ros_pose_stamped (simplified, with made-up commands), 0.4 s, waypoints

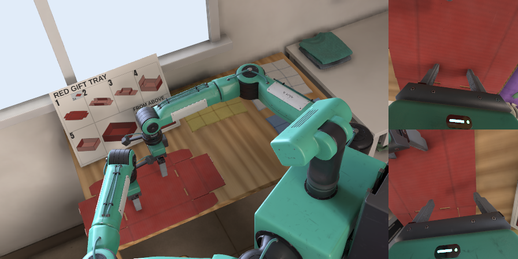R 646 7 805, -4 3 -100, 87 -48 -5, 100. L 634 158 775, 0 0 -100, -88 48 0, 71. Base. Camera -170 663 2040, 47 -50 -72, -79 -61 -9
right_pose: {position: {x: 0.6464, y: 0.0066, z: 0.8047}, orientation: {x: -0.861, y: -0.507, z: 0.012, w: 0.023}}
right_gripper: {position: 0.1000}
left_pose: {position: {x: 0.6344, y: 0.1584, z: 0.7749}, orientation: {x: 0.511, y: -0.860, z: 0.000, w: 0.000}}
left_gripper: {position: 0.0710}
base: {forward: 0.0000, left: 0.0000, turn_left: 0.000}

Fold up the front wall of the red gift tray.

right_pose: {position: {x: 0.5998, y: 0.0327, z: 0.8141}, orientation: {x: -0.859, y: -0.510, z: -0.019, w: -0.034}}
left_pose: {position: {x: 0.6349, y: 0.1587, z: 0.7678}, orientation: {x: 0.514, y: -0.858, z: 0.002, w: 0.000}}
base: {forward: 0.0001, left: 0.0000, turn_left: 0.000}
